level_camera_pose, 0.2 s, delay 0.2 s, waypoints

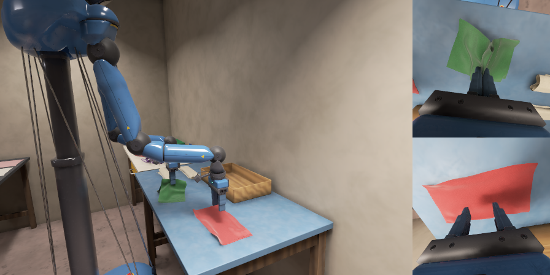R 35 459 932, 0 100 0, -41 0 91, 51. L -208 459 1239, 0 100 0, -37 0 93, 6. Base. Camera 541, -1 17 99, 100 4 0
R509615483500600500459500591051 L448615560500600500463500593006 B500500500

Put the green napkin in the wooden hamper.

L448611561500600500463501593005
